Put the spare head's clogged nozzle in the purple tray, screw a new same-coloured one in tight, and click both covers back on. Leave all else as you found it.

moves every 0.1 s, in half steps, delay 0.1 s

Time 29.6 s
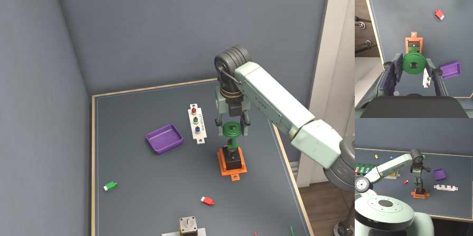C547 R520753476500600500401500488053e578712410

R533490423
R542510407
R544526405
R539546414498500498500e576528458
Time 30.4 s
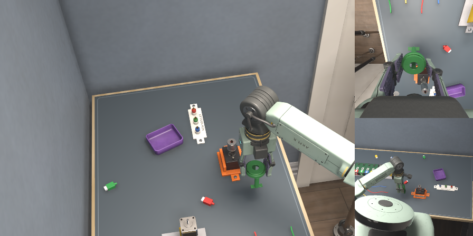C547 R533765447500600500401500488053e605717396

R503564493
R502546500
R500528502
R500512500
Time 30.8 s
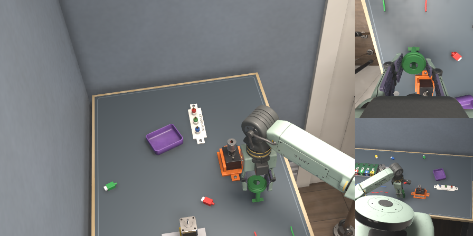C547 R534778446500600500401500488053e607724394

R500504500
hold
hold
R500506500
R500512500
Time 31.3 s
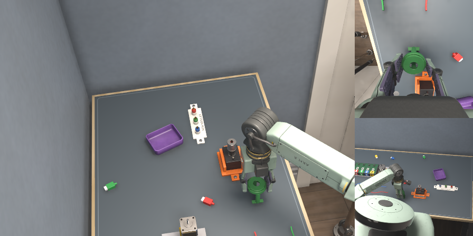C547 R534779446500600500401500488053e607725394

R500514500
R500512500
hold
R500502500500500500519
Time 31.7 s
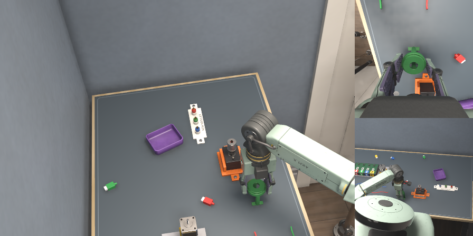C547 R534781446500600500401500488053e607726393

hold
hold
hold
hold
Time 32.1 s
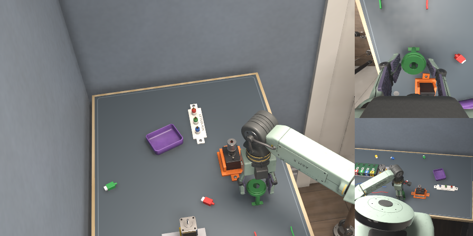C547 R534781446500600500401500488069e607726393

hold
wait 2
R500480500
R500458502500504500472
R497432507500520500500
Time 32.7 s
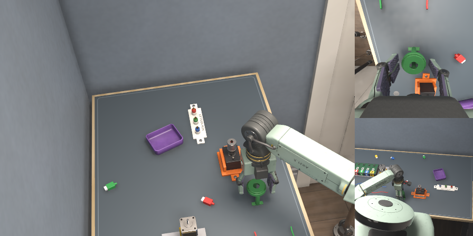C547 R534780446500600500401500488072e607726393

R494418513500542500500
R484416533500564500500
R475428555500578500500
R465454574500584498500e427468536
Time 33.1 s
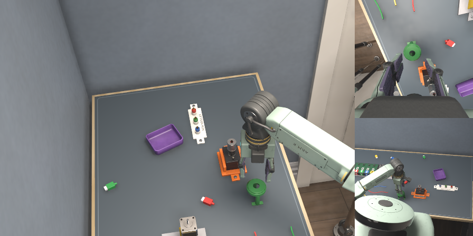C547 R533767448500600500400500508054e603720396

R460476584500584498500e424466542
R459490589500578500500e420482543
R464498580502566502500
R471502564502550502500
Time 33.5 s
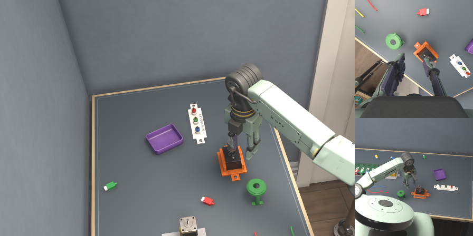C547 R525758463501600500422501562044e587715404

R477504551500534500500
R486508533500518500500
R493512516500508500500
R498510502
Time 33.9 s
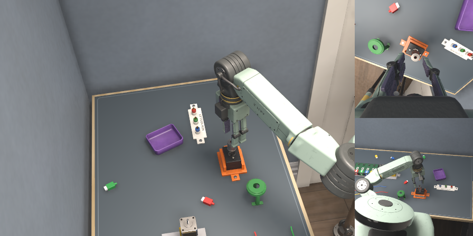C547 R519758477500600500447500585044e576716410

hold
hold
R500500500
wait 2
R500514500
R500530500
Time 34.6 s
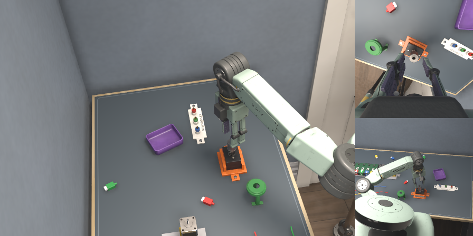C547 R519760477500600500448500585044e576717410

R500540500
R500540500
R500532500
R500522500
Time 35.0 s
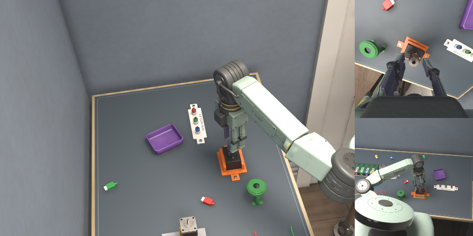C547 R519767477501600500448500585044e576720409

hold
hold
R500500500
R500500500500500500460
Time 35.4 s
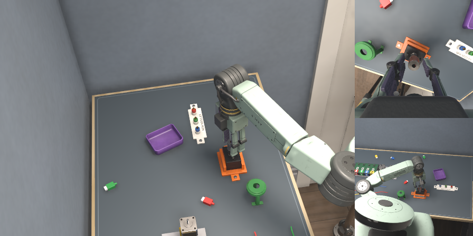C547 R519770477500600500448500585044e576722408

R500500500500500500460
R500500500500500500460
R500500500500500500463
hold
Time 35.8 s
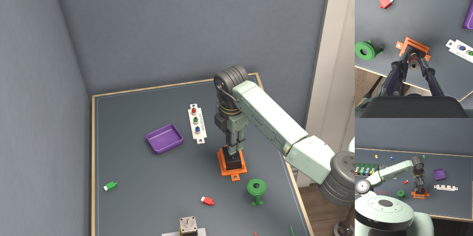C547 R519770477500600500448500585026e576722408

hold
hold
hold
hold
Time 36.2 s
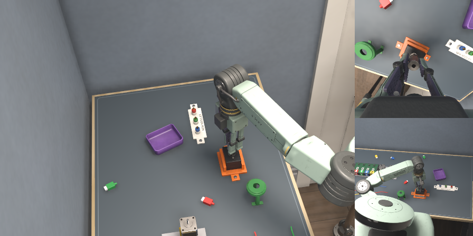C547 R519770477500600500448500585024e576722408

hold
R500492500
R500484500
R500472500
R502462500
R498458500
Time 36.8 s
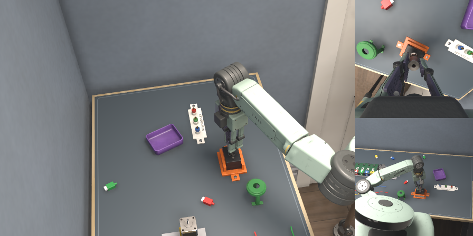C547 R519768477500600500448500585024e576721408

R490454502
R467462506
R439480511
R418504517
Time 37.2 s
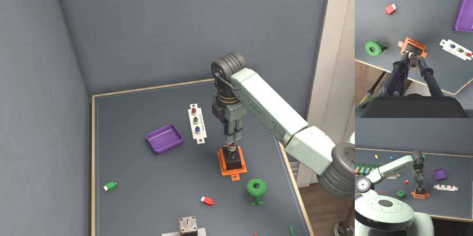C547 R518759477500600500448500585024e574717411

R410526518
R416552517
R431574513
R455586508
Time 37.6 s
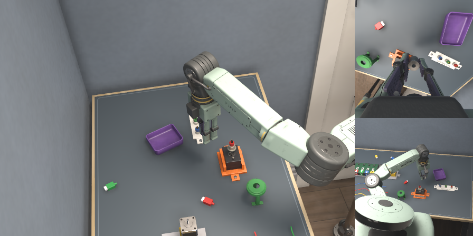C547 R499763481501600500448501585024e563719420

R474588505
R488576502
R496562501500500502500
R500542500
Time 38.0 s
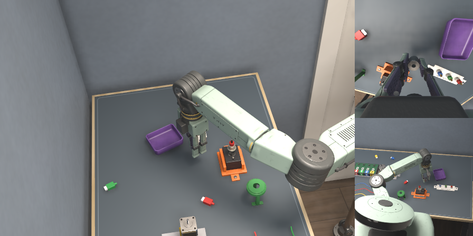C547 R492780482501600500448500585024e559727422

R500528500
R500512500
hold
hold
